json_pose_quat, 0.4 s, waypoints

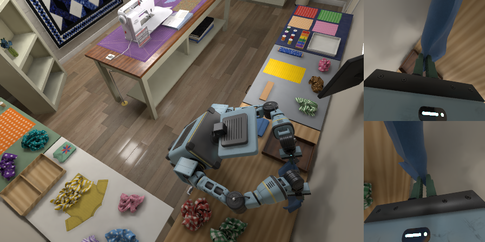R 677 -104 346, 48 1 -87, 80 39 45, 10. L 596 96 342, 48 0 -88, -81 -39 -44, 8. Base. Camera 323 -633 1576, -33 46 -82, 87 49 -8
{"right": {"position": [0.677, -0.104, 0.346], "rotation": [0.207, 0.533, 0.808, 0.140], "gripper": 0.010}, "left": {"position": [0.596, 0.096, 0.342], "rotation": [0.135, -0.808, 0.536, -0.205], "gripper": 0.008}, "base": [0.000, 0.000, 0.000]}

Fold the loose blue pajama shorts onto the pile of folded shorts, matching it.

{"right": {"position": [0.682, -0.106, 0.346], "rotation": [0.210, 0.601, 0.751, 0.173], "gripper": 0.006}, "left": {"position": [0.638, 0.103, 0.343], "rotation": [0.171, -0.748, 0.606, -0.211], "gripper": 0.006}}
